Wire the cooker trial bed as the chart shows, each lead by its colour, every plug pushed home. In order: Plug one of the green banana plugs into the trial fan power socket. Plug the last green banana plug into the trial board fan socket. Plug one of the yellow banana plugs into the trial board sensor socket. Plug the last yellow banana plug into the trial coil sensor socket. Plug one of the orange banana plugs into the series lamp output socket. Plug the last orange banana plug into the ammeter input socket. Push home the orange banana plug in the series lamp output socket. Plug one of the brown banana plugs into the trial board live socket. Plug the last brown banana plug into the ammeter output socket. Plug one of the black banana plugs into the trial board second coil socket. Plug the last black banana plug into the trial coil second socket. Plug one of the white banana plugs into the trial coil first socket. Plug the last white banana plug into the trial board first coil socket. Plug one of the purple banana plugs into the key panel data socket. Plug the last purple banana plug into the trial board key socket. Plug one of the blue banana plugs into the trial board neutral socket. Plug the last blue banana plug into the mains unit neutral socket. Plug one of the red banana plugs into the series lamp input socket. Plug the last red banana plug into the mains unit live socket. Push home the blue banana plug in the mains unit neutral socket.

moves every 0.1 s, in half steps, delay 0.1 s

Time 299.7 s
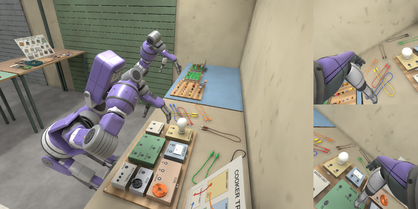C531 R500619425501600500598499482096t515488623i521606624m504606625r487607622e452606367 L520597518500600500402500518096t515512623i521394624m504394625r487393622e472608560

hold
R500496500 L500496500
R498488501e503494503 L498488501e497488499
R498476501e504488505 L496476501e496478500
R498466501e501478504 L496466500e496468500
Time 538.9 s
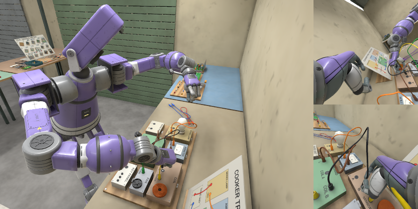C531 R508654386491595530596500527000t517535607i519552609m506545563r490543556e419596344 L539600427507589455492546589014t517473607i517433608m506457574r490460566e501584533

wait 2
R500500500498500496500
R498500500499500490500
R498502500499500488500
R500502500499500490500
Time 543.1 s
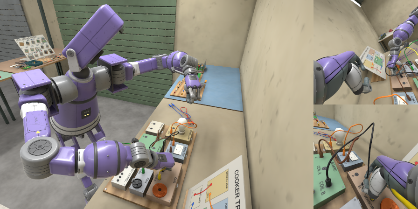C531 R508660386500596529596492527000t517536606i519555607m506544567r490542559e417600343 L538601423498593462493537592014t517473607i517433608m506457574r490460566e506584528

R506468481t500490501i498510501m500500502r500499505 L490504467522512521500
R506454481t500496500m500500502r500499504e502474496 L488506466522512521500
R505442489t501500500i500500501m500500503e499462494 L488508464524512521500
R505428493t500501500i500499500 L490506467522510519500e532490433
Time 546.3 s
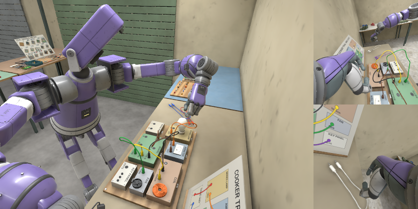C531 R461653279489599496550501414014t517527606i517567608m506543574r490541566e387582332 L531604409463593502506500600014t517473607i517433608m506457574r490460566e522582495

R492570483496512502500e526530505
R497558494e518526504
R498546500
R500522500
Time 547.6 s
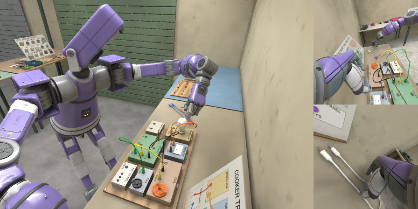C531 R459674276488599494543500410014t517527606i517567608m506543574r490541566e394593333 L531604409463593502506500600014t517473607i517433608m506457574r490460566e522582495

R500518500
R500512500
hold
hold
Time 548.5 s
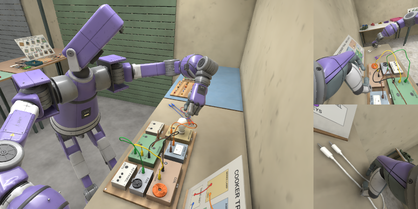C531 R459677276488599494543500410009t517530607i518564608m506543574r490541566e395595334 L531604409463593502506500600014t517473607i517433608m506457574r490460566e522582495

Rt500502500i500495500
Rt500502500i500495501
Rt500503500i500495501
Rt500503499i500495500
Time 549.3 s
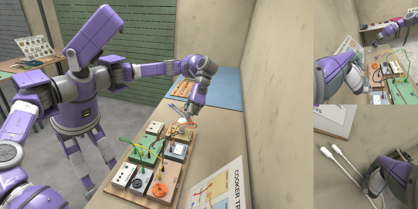C531 R459677276488599494543500410000t518536607i519552608m506543574r490541566e395595334 L531604409463593502506500600014t517473607i517433608m506457574r490460566e522582495

Rt499504500i500496499
Rt500505500
hold
Rt501504498i501496498r500500499
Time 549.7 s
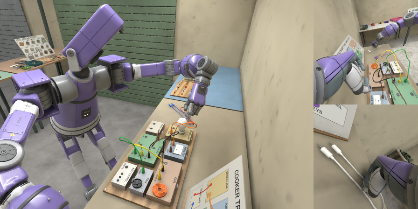C531 R459677276488599494543500410000t517539608i519552609m506543574r490541566e395595334 L531604409463593502506500600014t517473607i517433608m506457574r490460566e522582495

Rt501508495i502493495m500500497r500500497
R500504500t501511493i502490493
R500500500m500500497r500500497
R502494502m500500497r500500497
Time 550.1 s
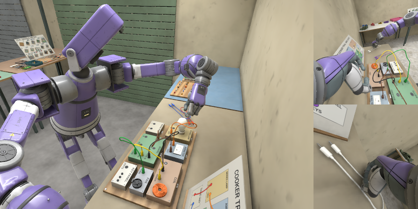C531 R459677276488599494543500410000t519539607i521551608m506543571r490541564e395595334 L531604409463593502506500600014t517473607i517433608m506457574r490460566e522582495

R500482500m500500497
R504470502500498500500m500500497r500500497
R505460507500494500500t501507495i501492495m500500497
R509452509500490498500t500505497i500495497m500500497r500501497
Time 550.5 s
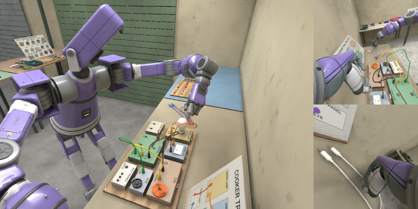C531 R460672276488599494544500410000t518539607i520551608m506543568r490541560e394593333 L531604409463593502506500600014t517473607i517433608m506457574r490460566e522582495

R513442510500488498500m500500497r500501497e487462494
R517432514500486498500
R520422518500482496500m500501498r500501499
R524414521500478496500
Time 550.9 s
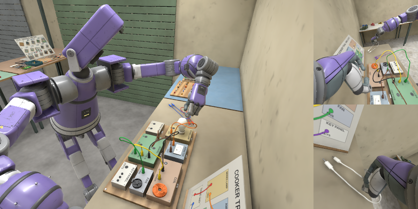C531 R463657280491599492554498416000t518538607i519551608m506544564r490542557e389584332 L531604409463593502506500600014t517473607i517433608m506457574r490460566e522582495

R530408523500474496500
R531408526503472494500e488460501
R535404528503470494500
R537404530501468494500
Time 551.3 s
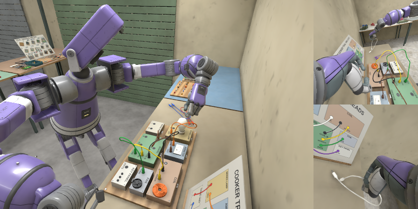C531 R471636285496600492571497429000t518538607i519551608m506544564r490542557e386576332 L531604409463593502506500600014t517473607i517433608m506457574r490460566e522582495

R537404530501468494500
R537404530501468492500
R537406532501468492500e511470505
R536406534501468494500e517468508
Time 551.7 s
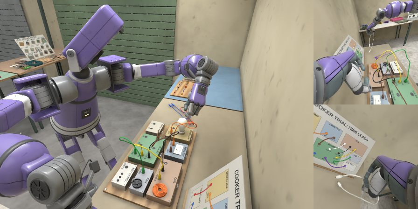C531 R478618291503600492584493446000t518538607i519551608m506544564r490542557e385572333 L531604409463593502506500600014t517473607i517433608m506457574r490460566e522582495

R534408538501470494500e519472508
R533412544501470494500e519478508
R531414546501470494500e521476510
R531414550501470494500
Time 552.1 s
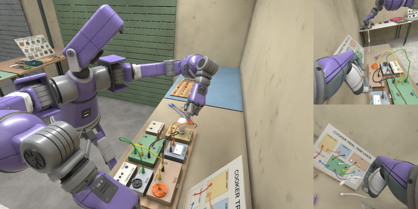C531 R487595301510599494595489469000t518538607i519551608m506544564r490542557e390564335 L531604409463593502506500600014t517473607i517433608m506457574r490460566e522582495

R528420556501472494500
R527418563501472494500
R525426567500474496500
R524430573500476496500
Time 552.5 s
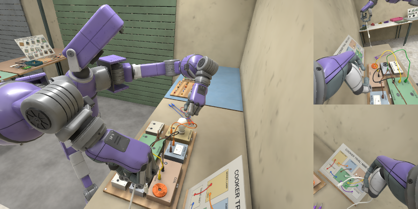C531 R492580313514599496598486487000t518538607i519551608m506544564r490542557e394560337 L531604409463593502506500600014t517473607i517433608m506457574r490460566e522582495

R521432577501474494500e520470516
R519436581503474494500e518470518
R517438584503474494500
R518442587500474496500
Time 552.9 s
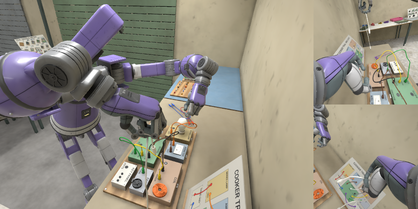C531 R497566330518598500598482506000t518538607i519551608m506544564r490542557e399554341 L531604409463593502506500600014t517473607i517433608m506457574r490460566e522582495

R518446589500474496500
R516450590501474494500
R514454590501474494500
R515454594503474494500e523474527
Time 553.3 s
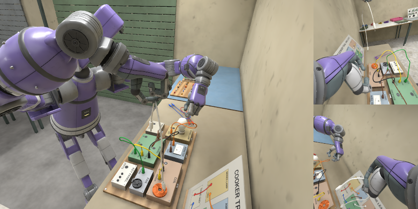C531 R501554350522598503594478525000t518538607i519551608m506544564r490542557e404550345 L531604409463593502506500600014t517473607i517433608m506457574r490460566e522582495

R515460594500476496500e527476529
R517462599500476496500e531482530
R517466601500476496500e533482532
R517468603501476494500
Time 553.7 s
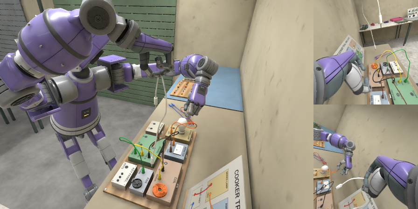C531 R505545371524597508587475542000t518538607i519551608m506544564r490542557e411545351 L531604409463593502506500600014t517473607i517433608m506457574r490460566e522582495

R515472600503476494500
R515474596502478496500
R516478592500480496500
R514480586500482496500
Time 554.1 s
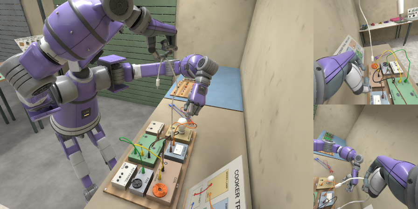C531 R508539393525596513578472556000t518538607i519551608m506544564r490542557e419542359 L531604409463593502506500600014t517473607i517433608m506457574r490460566e522582495

R512484572500484496500e526488537
R511486562500486496500e522488535
R510490553500488498500e519492530
R509492543502492498500
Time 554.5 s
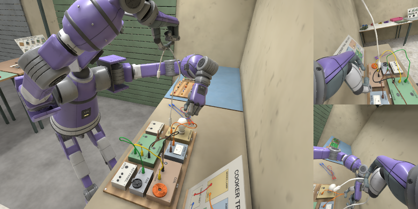C531 R511535409526595516569470566000t518538607i519551608m506544564r490542557e426539369 L531604409463593502506500600014t517473607i517433608m506457574r490460566e522582495

R507494531502494498500
R503496523
R501498512500498500500
hold
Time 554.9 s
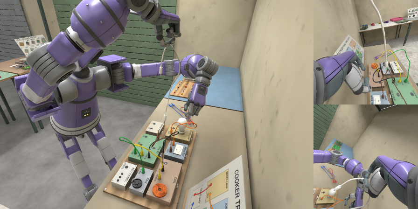C531 R512535415526595517567469568000t518538607i519551608m506544564r490542557e428539371 L531604409463593502506500600014t517473607i517433608m506457574r490460566e522582495

hold
hold
hold
hold
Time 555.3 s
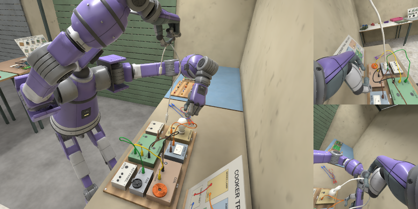C531 R512535415526595518567469568000t518538607i519551608m506544564r490542557e428539372 L531604409463593502506500600014t517473607i517433608m506457574r490460566e522582495

hold
hold
hold
hold
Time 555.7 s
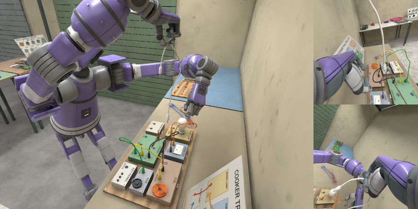C531 R512535415526595518567469568000t518538607i519551608m506544564r490542557e428539372 L531604409463593502506500600014t517473607i517433608m506457574r490460566e522582495

hold
hold
hold
hold
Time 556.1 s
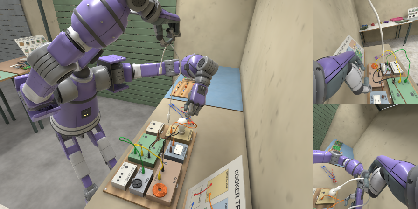C531 R512535415526595517567469568000t518538607i519551608m506544564r490542557e428539372 L531604409463593502506500600014t517473607i517433608m506457574r490460566e522582495

hold
hold
hold
hold
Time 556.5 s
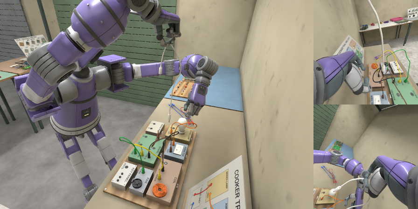C531 R512535415526595517567469568000t518538607i519551608m506544564r490542557e428539372 L531604409463593502506500600014t517473607i517433608m506457574r490460566e522582495

hold
hold
hold
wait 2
L480502496
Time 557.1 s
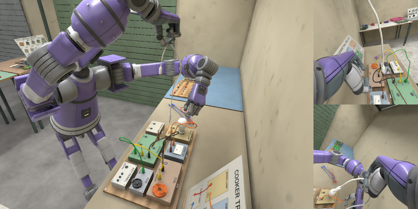C531 R512535415526595517567469568000t518538607i519551608m506544564r490542557e428539372 L531604409463593502506500600014t517473607i517433608m506457574r490460566e522582495

L463504490502500500500
L455504491
L453502493502500500500
L458502497
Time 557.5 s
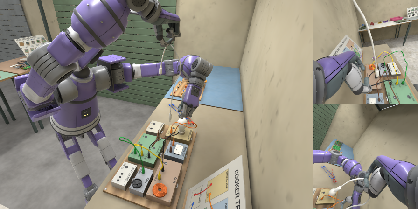C531 R512535415526595518567469568000t518538607i519551608m506544564r490542557e428539372 L522605407463593504506498600014t517473607i517433608m506457574r490460566e521582496

L462502500
L466500500
L472500501
L484500500
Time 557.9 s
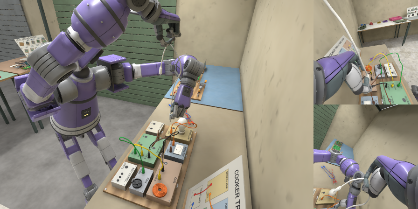C531 R512535415526595518567469568000t518538607i519551608m506544564r490542557e428539372 L515605407463593504506498600014t517473607i517433608m506457574r490460566e521582498

L494500499
hold
hold
hold
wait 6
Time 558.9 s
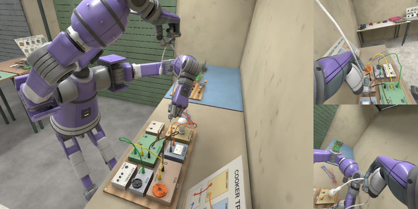C531 R512535415526595517567469568000t518538607i519551608m506544564r490542557e428539372 L514605407463593504506498600014t517473607i517433608m506457574r490460566e521582499

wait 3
L506500503t500495500i500504500
L510500503i500505500
L508500503
Li500505500
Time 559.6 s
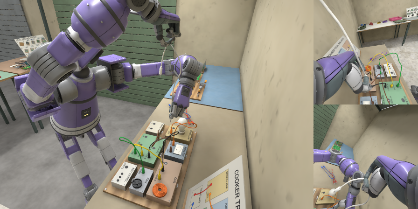C531 R512535415526595517567469568000t518538607i519551608m506544564r490542557e428539372 L515605408463593504506498600008t517469607i518436608m506457574r490460566e521582499

Lt500499500i500505500
Lt500499500i500505500
Lt500497500i501505500
Lt500497500i501505500
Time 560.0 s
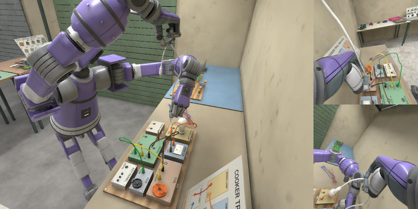C531 R512535415526595517567469568000t518538607i519551608m506544564r490542557e428539372 L515605408463593504506498600003t517467607i518442608m506457574r490460566e521582499

Lt500497500i500505500
Lt500497500i500505500
hold
Lt500499498i500503498
